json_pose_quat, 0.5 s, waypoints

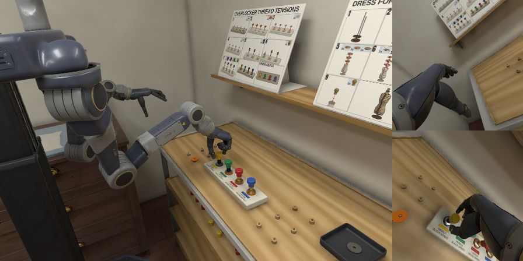R 521 -41 86, 0 1 -100, 99 11 0, 21, tips 15 21 125, 15 72 125, 7 43 74, -10 40 64, -22 40 58. L 399 351 201, 50 0 -87, -87 0 -50, 96, tips 15 12 123, 21 -106 124, 4 -106 125, -13 -107 122, -28 -104 102. Base. Camera 93 -819 589, 36 84 -41, 90 -43 -8
{"right": {"position": [0.521, -0.041, 0.086], "rotation": [0.003, -0.667, -0.745, -0.001], "gripper": 0.021, "thumb": [0.015, 0.021, 0.125], "index": [0.015, 0.072, 0.125], "middle": [0.007, 0.043, 0.074], "ring": [-0.010, 0.040, 0.064], "little": [-0.022, 0.040, 0.058]}, "left": {"position": [0.399, 0.351, 0.201], "rotation": [0.181, -0.682, 0.684, -0.184], "gripper": 0.096, "thumb": [0.015, 0.012, 0.123], "index": [0.021, -0.106, 0.124], "middle": [0.004, -0.106, 0.125], "ring": [-0.013, -0.107, 0.122], "little": [-0.028, -0.104, 0.102]}, "base": [0.000, 0.000, 0.000]}

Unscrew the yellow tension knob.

{"right": {"position": [0.522, -0.039, 0.086], "rotation": [0.000, -0.944, -0.329, 0.001], "thumb": [0.016, 0.022, 0.124], "index": [0.016, 0.072, 0.125], "middle": [0.007, 0.044, 0.074], "ring": [-0.010, 0.040, 0.065], "little": [-0.021, 0.039, 0.059]}, "left": {"position": [0.399, 0.352, 0.201]}}
